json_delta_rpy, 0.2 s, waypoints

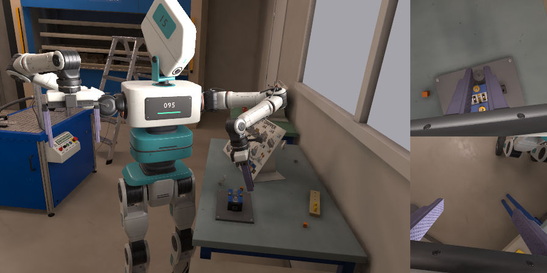R 283 -370 325, 0 0 -100, 0 100 0, 128. L 426 253 111, 20 25 -95, 80 -60 1, 20. Base. Camera 1260 -378 678, -84 42 -33, 43 90 6

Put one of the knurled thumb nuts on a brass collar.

{"right": {"position": {"x": 0.0, "y": -0.1, "z": -0.1}}, "left": {"position": {"x": -26.1, "y": -17.8, "z": -10.2}, "rotation": {"roll": 0.0, "pitch": 0.5, "yaw": 5.7}, "grip": 0.00}, "base": {"forward": -0.1, "left": 0.0, "turn_left": 0.0}}
